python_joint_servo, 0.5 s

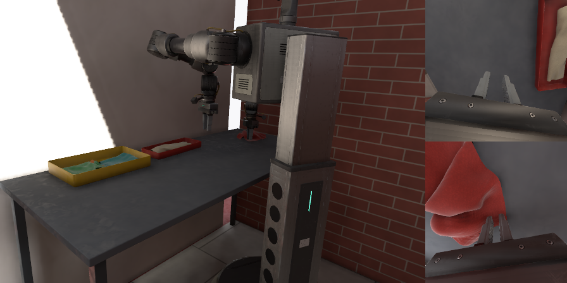R joints 81 13 -127 52 -52 15 48, 627 -247 16, 0 0 -100, -100 1 0, 14. L joints 95 23 -114 137 -71 -13 115, 349 178 161, 0 0 -100, 100 8 0, 28. Torso joints 801. Base. Camera -906 758 448, 87 -43 -25, -43 -90 4
right.servo_j([1.407, 0.228, -2.223, 0.900, -0.906, 0.267, 0.832])
right.gripper.move(0.014)
left.servo_j([1.659, 0.399, -1.997, 2.384, -1.237, -0.224, 2.009])
left.gripper.move(0.028)
torso.move(0.801)
base.move(0.000, 0.000, 0.000)

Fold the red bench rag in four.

right.servo_j([1.397, 0.223, -2.224, 0.891, -0.902, 0.265, 0.832])
left.servo_j([1.659, 0.398, -1.997, 2.382, -1.237, -0.222, 2.008])
